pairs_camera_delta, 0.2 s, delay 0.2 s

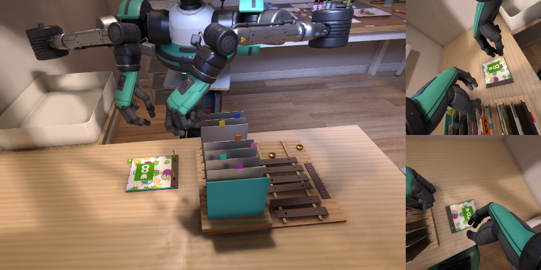R -154 -49 689, 44 59 68, -58 76 -28, 11, tips 15 34 124, 24 60 126, 6 60 125, -10 41 66, -22 40 59. L -37 -21 613, 15 74 65, 91 -36 20, 27, tips 15 -26 124, 24 -68 126, 7 -68 125, -10 -40 66, -22 -39 59. Base. Camera 570, -3 -77 -64

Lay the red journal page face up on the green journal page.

R: position x=+49 y=-37 z=-7 rotation rx=-8.4 ry=-15.2 rz=-3.9 grip=+1 thumb thumb_x=+0 thumb_y=+0 thumb_z=+0 index index_x=+0 index_y=+0 index_z=+0 middle middle_x=+0 middle_y=+0 middle_z=+0 ring ring_x=+0 ring_y=+0 ring_z=+0 little little_x=+0 little_y=+0 little_z=+0 | L: position x=+89 y=+14 z=-45 rotation rx=-2.3 ry=-14.2 rz=-9.9 grip=+1 thumb thumb_x=+0 thumb_y=+0 thumb_z=+0 index index_x=+0 index_y=+0 index_z=+0 middle middle_x=+0 middle_y=+0 middle_z=+0 ring ring_x=+0 ring_y=+0 ring_z=+0 little little_x=+0 little_y=+0 little_z=+0 | base forward=+0 left=+0 turn_left=+0.0
